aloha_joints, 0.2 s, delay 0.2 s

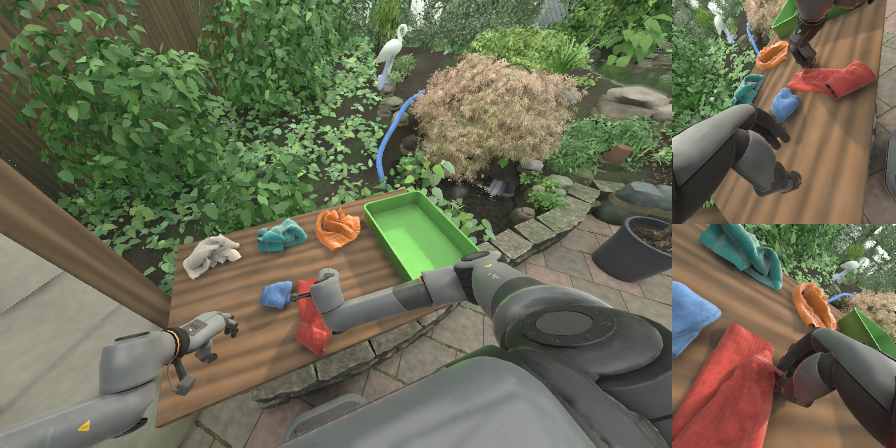R joints 34 42 -86 100 3 -74 113, 478 -113 16, -1 0 -100, 93 -37 -1, 0, tips 18 44 120, 25 60 124, 6 57 123, -13 57 121. L joints 44 88 -97 134 9 -28 61, 374 191 125, -6 6 -100, -76 64 9, 44, tips 17 -16 123, 26 -77 125, 6 -77 125, -15 -77 121. Torso joints 771. Base. Camera 125 -26 745, 64 -23 -73, -33 -94 0
[0.764, 1.534, -1.701, 2.344, 0.158, -0.497, 1.066, 0.46, 0.017, -0.016, 0.123, 0.026, -0.077, 0.125, 0.006, -0.077, 0.125, -0.015, -0.077, 0.121, 0.598, 0.728, -1.495, 1.743, 0.047, -1.297, 1.968, 0.00, 0.018, 0.044, 0.120, 0.025, 0.060, 0.124, 0.006, 0.057, 0.123, -0.013, 0.057, 0.121, 0.771, 0.000, 0.000, 0.000]

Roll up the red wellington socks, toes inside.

[0.764, 1.534, -1.701, 2.344, 0.158, -0.497, 1.066, 0.46, 0.017, -0.016, 0.123, 0.026, -0.076, 0.125, 0.006, -0.077, 0.125, -0.015, -0.077, 0.121, 0.596, 0.729, -1.494, 1.749, 0.045, -1.302, 1.969, 0.00, 0.019, 0.053, 0.117, 0.024, 0.049, 0.121, 0.006, 0.053, 0.122, -0.013, 0.055, 0.121, 0.771, 0.000, 0.000, 0.000]
